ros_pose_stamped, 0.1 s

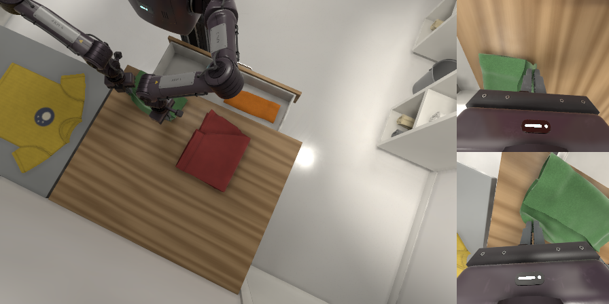R 377 -88 903, 0 0 -100, -46 89 0, 3. L 415 123 899, 0 0 -100, 100 -9 0, 4. Base. Camera 651 517 2011, -18 -8 -98, -41 91 0
right_pose: {position: {x: 0.3773, y: -0.0877, z: 0.9029}, orientation: {x: -0.236, y: 0.972, z: 0.001, w: 0.003}}
right_gripper: {position: 0.0034}
left_pose: {position: {x: 0.4152, y: 0.1227, z: 0.8987}, orientation: {x: 0.740, y: 0.673, z: 0.001, w: 0.002}}
left_gripper: {position: 0.0042}
base: {forward: 0.0000, left: 0.0000, turn_left: 0.000}

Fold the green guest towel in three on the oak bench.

right_pose: {position: {x: 0.3770, y: -0.0870, z: 0.9243}, orientation: {x: -0.307, y: 0.952, z: 0.001, w: 0.002}}
right_gripper: {position: 0.0010}
left_pose: {position: {x: 0.4081, y: 0.1236, z: 0.9171}, orientation: {x: 0.734, y: 0.679, z: 0.001, w: 0.001}}
left_gripper: {position: 0.0025}
base: {forward: 0.0000, left: -0.0001, turn_left: 0.000}
